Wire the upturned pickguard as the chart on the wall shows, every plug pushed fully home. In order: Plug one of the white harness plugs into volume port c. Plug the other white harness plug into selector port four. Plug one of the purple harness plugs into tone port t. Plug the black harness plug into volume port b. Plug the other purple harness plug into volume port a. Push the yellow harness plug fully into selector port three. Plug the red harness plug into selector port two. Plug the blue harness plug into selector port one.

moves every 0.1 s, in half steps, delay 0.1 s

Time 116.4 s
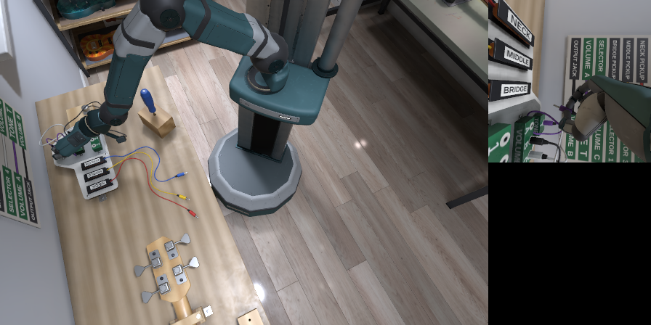C565 R361702355424560525456481412001t518533607i520553609m507545563e460601387

R498504527529492519500
R499508523527492516500
R500510517522494515500
R498514513515496510500
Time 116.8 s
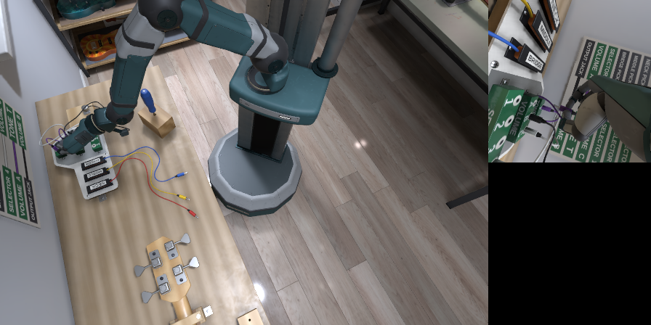C565 R360702361415543531463494407001t518533607i520553609m507545563e458603388

R498512510508498506500
R500506506504500502500
hold
hold
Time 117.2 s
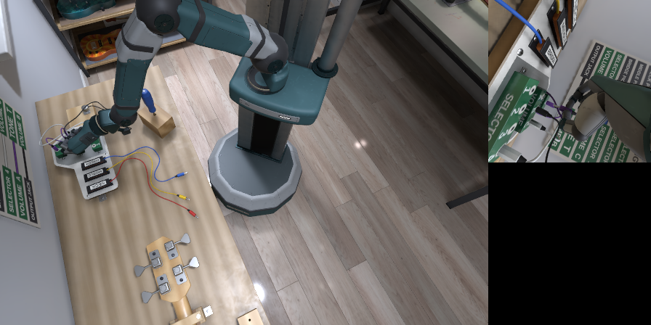C565 R360704362413538532465499406001t518533607i520553609m507545563e457605388

hold
R499502499497500500500
R499506499494502497500
R500508497494502497500
R500510497494502497500
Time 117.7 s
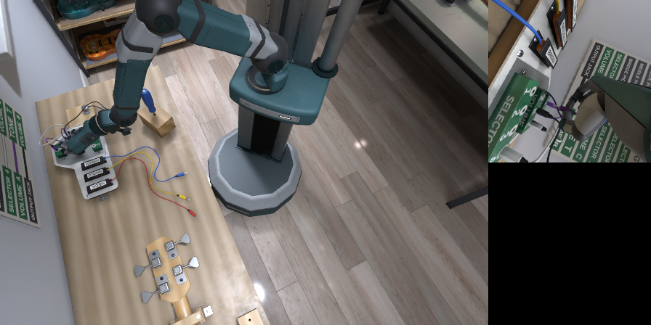C565 R360705362414540532464497407001t518533607i520553609m507545563e457605388

R499510499496502498500
R500510500
R500510500499500499500
R501512499499500499500
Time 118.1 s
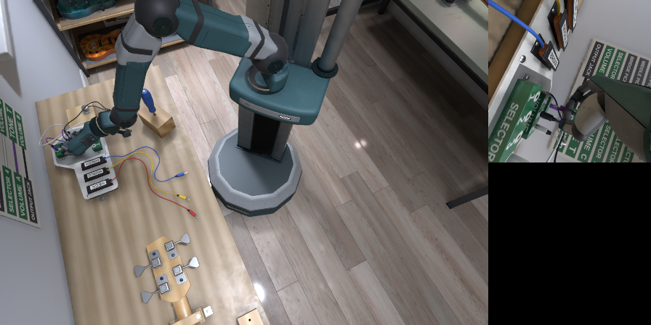C565 R360707362415541531463495407001t518533607i520553609m507545563e456607387

R500512500497500500500
R500510500
R500508500
R500506500
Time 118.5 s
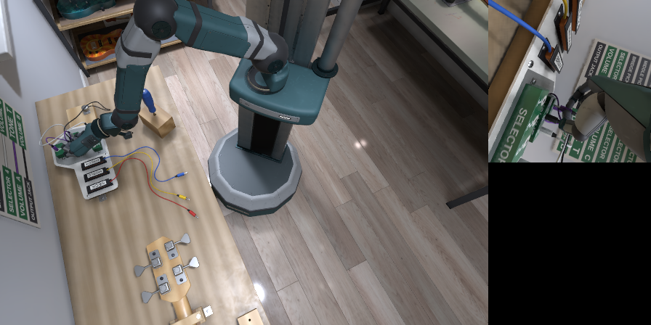C565 R360709362415542531463494407001t518533607i520553609m507545563e455609387

R500506500
R500506500
R500506500
R500504500
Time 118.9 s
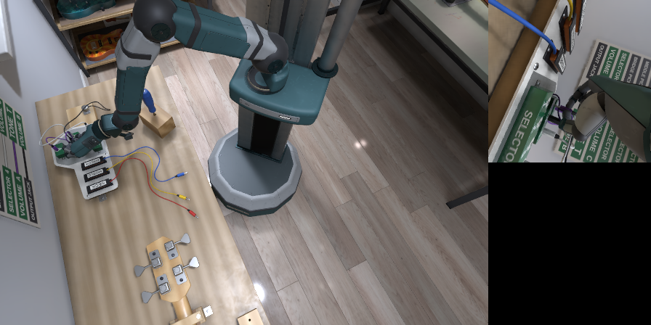C565 R360711362415542531463493407001t518533607i520553609m507545563e454609387

R500504500
hold
Rt499508494i502486490
Rt500510493i503485489
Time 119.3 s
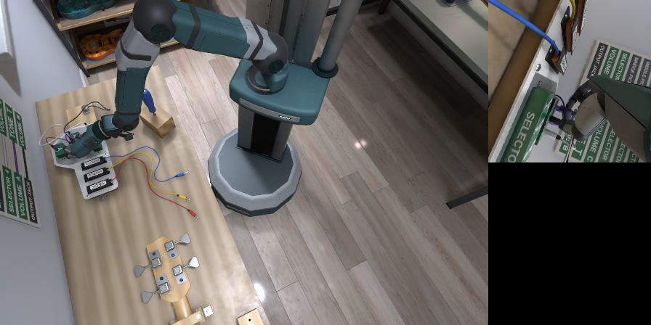C565 R360711362415542531463493407001t518533607i520553609m507545563e454610387

Rt500512492i503483487
R500504500t501515490i504481485
R500508500t501517489i505479483
R500512500t501515490i505481484
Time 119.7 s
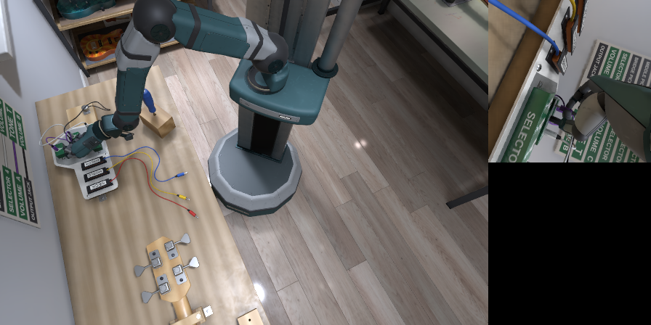C565 R360711362415542531463493407001t518533607i519553609m507545563e454610387

R500514500t501517489i505479483
R500512500
R501514501
R501518501
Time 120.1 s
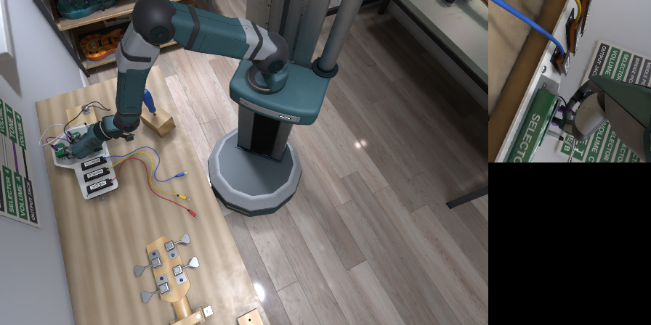C565 R360713362415542531463493407000t518533607i519553609m507545563e453611386

R500518503
R500518503
R501520501500500497500
R501514501t503519488
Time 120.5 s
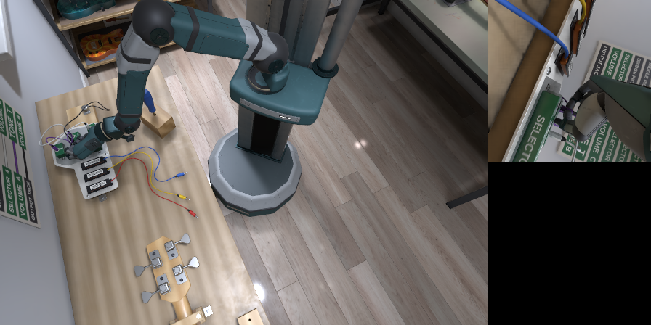C565 R360714362415542531463493407000t517534607i519553609m507545563e452612386

R501516501
hold
hold
R501508501t503515492i504483488
R501500501t501505498i501493497
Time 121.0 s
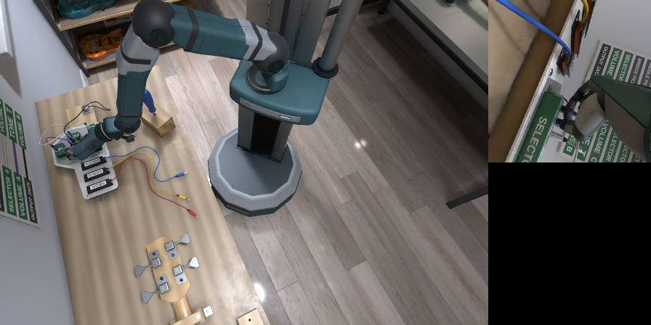C565 R360714362415542531463493407000t517534607i519553609m507545563e452612386

Rt500499500i500501500
R500500503t500496501i500503500
Rt499494501i499505500
Rt499491499i498513498m500499505
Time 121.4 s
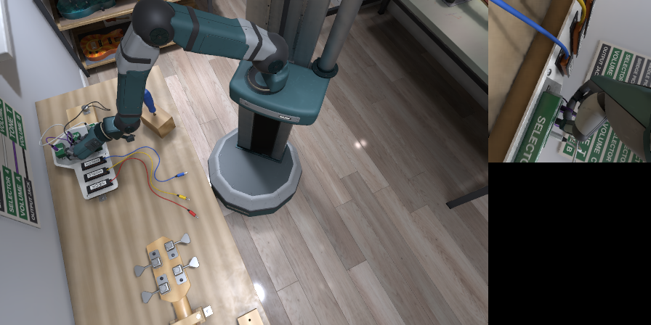C565 R360714362415543531463494407004t517532608i519556610m507545563e453612387

R500500500t500496499i498513497m500498507
Rt501501499i499507498m500498507
R501498499i500499500m499500506
R511494495m499500505
